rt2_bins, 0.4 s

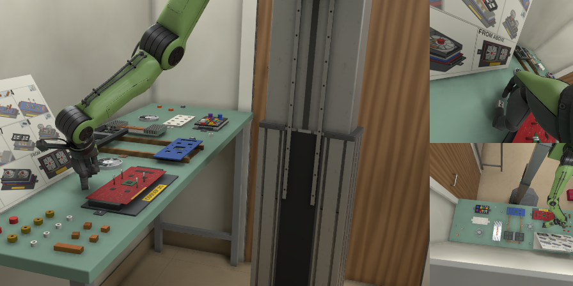R 265 -468 5, -11 9 -99, -74 -67 2, 14, tips 17 26 107, 17 68 108, 6 44 74, -10 40 66. Base. Camera 1074 340 454, -85 -45 -28, -48 88 3

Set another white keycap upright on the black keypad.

0 127 128 124 130 129 127 217 128 128 128 128 128 128 128 128 128 128 128 128 128 128 128
